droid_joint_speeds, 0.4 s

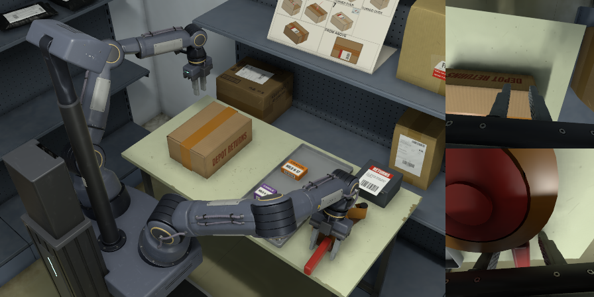R joints 72 44 56 84 -62 91 -8, 342 -523 16, -37 -3 -93, 8 -100 0, 56. L joints -1 42 18 61 -32 85 -68, 580 178 167, -1 0 -100, 100 3 -1, 28. Torso joints 360. Base. Camera -490 -941 1218, 54 52 -66, 66 -75 -5

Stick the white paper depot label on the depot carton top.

[-0.13, -0.07, 0.14, -0.51, 0.31, 0.35, -0.14, 0.80, 0.00, 0.00, 0.00, 0.00, 0.00, 0.00, 0.00, 0.75, 0.001, 0.000, 0.000, 0.000]
